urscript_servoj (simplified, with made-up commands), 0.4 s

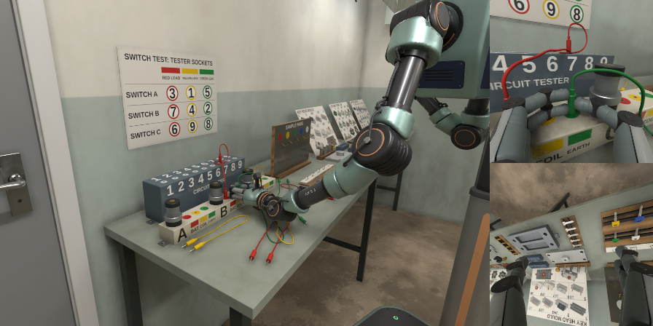R joints -3 11 138 1 -110 -92, 428 -293 223, 42 -15 -89, -6 98 -19, 126, tips 0 -75 146, 12 74 147, -12 74 147. L joints -15 30 64 11 39 110, 485 483 63, 100 -1 -2, -1 -100 -2, 6, tips 0 12 130, 12 -11 132, -12 -10 131. Torso joints 822. Base. Camera -306 993 420, 79 -54 -28, -56 -83 1
right: servoj([-0.0498, 0.1864, 2.4062, 0.0120, -1.9216, -1.6119])
right: rq_move(0)
right: set_thumb([0.000, -0.075, 0.146])
right: set_index([0.012, 0.074, 0.147])
right: set_middle([-0.012, 0.074, 0.147])
left: servoj([-0.2632, 0.5304, 1.1118, 0.1902, 0.6866, 1.9164])
left: rq_move(244)
left: set_thumb([0.000, 0.012, 0.130])
left: set_index([0.012, -0.011, 0.132])
left: set_middle([-0.012, -0.010, 0.131])
set_torso([0.822])
set_base([0.000, 0.000, 0.0000])

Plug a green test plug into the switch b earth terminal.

right: servoj([-0.0497, 0.1820, 2.4058, 0.0076, -1.9218, -1.6156])
left: servoj([-0.2595, 0.5269, 1.1022, 0.1892, 0.6958, 1.9212])
left: rq_move(223)
left: set_thumb([0.000, 0.016, 0.130])
left: set_index([0.012, -0.016, 0.132])
left: set_middle([-0.012, -0.016, 0.131])
